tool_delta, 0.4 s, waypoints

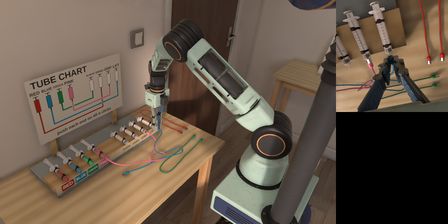R -20 705 995, 2 100 -3, 64 1 77, 10. Base. Camera 781, 2 53 85, 100 -4 0

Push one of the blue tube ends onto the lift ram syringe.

R513500499500503500490 B500500500
